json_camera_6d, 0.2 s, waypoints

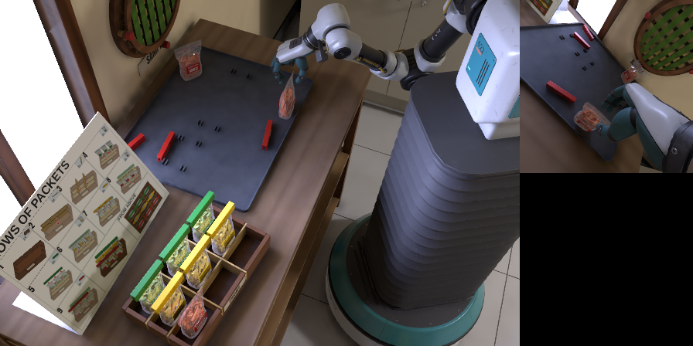R 84 -263 1541, 3 58 81, -99 -11 11, 30, tips 15 24 124, 24 69 125, 6 69 125, -10 40 66, -22 39 59. Base. Camera 2044, 0 -58 -82
{"arm": {"position": [0.084, -0.263, 1.541], "rotation": [-0.150, 0.804, -0.575, -0.988, -0.106, 0.109], "gripper": 0.030, "thumb": [0.015, 0.024, 0.124], "index": [0.024, 0.069, 0.125], "middle": [0.006, 0.069, 0.125], "ring": [-0.010, 0.040, 0.066], "little": [-0.022, 0.039, 0.059]}, "base": [0.000, 0.000, 0.000]}

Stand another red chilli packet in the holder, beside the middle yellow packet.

{"arm": {"position": [0.084, -0.255, 1.553], "rotation": [-0.150, 0.804, -0.575, -0.988, -0.107, 0.107], "gripper": 0.030, "thumb": [0.015, 0.024, 0.124], "index": [0.023, 0.070, 0.125], "middle": [0.005, 0.069, 0.124], "ring": [-0.010, 0.040, 0.067], "little": [-0.021, 0.039, 0.060]}, "base": [0.000, 0.000, -0.001]}
